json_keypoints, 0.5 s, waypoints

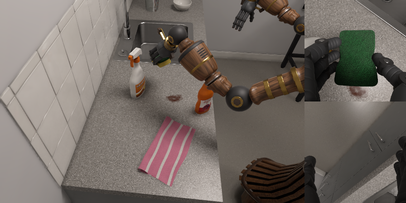R 700 -237 166, 0 0 -100, 0 100 0, 126, tips 0 -75 145, 23 74 147, 0 74 147, -23 74 147. L 723 427 199, 56 -13 -82, -21 -98 1, 51, tips 0 36 145, 23 -30 147, 0 -33 147, -23 -33 147. Camera 8 1060 878, 54 -44 -72, -63 -78 0
{"right": {"points": [699.8, -237.0, 286.0, 699.6, -310.1, 166.0, 699.6, -164.0, 166.1], "thumb": [0.0, -75.3, 145.1], "index": [23.0, 73.6, 146.7], "middle": [0.0, 73.6, 146.7], "ring": [-23.0, 73.6, 146.7]}, "left": {"points": [655.4, 442.6, 296.6, 715.5, 392.0, 199.2, 730.6, 461.4, 198.3], "thumb": [0.0, 36.1, 145.1], "index": [23.0, -29.9, 146.7], "middle": [0.0, -32.5, 146.9], "ring": [-23.0, -32.5, 146.9]}}

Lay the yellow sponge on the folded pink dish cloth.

{"right": {"points": [699.4, -236.7, 286.3, 699.3, -309.9, 166.3, 699.4, -163.8, 166.2]}, "left": {"points": [560.3, 534.4, 246.7, 602.8, 457.8, 158.0, 640.0, 513.5, 153.1], "thumb": [0.0, 33.7, 144.7], "index": [23.0, -29.0, 146.8], "middle": [0.0, -30.3, 145.9], "ring": [-23.0, -30.3, 146.7]}}
